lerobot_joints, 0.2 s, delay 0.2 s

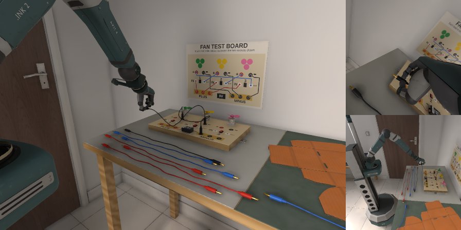R joints 4 38 103 -4 12, 687 -20 100, 13 12 -98, 97 -24 9, 0, tips 17 36 106, 20 56 108, 7 45 62. Torso joints 597. Base. Camera -124 -415 364, 90 30 -31, 31 -95 -3
{"j1.pos": 3.9, "j2.pos": 37.9, "j3.pos": 103.3, "j4.pos": -4.3, "j5.pos": 12.4, "grip.pos": 0, "thumb_x.pos": 17.1, "thumb_y.pos": 36.5, "thumb_z.pos": 105.6, "index_x.pos": 19.8, "index_y.pos": 55.5, "index_z.pos": 107.6, "middle_x.pos": 6.5, "middle_y.pos": 45.0, "middle_z.pos": 62.4, "t1.pos": 596.5, "forward.pos": 0.0, "left.pos": 0.0, "turn_left.pos": 0.0}

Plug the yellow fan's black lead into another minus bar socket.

{"j1.pos": 10.6, "j2.pos": 29.8, "j3.pos": 106.8, "j4.pos": -3.6, "j5.pos": -2.3, "grip.pos": 0, "thumb_x.pos": 21.1, "thumb_y.pos": 49.5, "thumb_z.pos": 98.6, "index_x.pos": 21.1, "index_y.pos": 43.8, "index_z.pos": 99.9, "middle_x.pos": 6.5, "middle_y.pos": 45.0, "middle_z.pos": 62.3, "t1.pos": 596.5, "forward.pos": 0.0, "left.pos": 0.0, "turn_left.pos": 0.0}
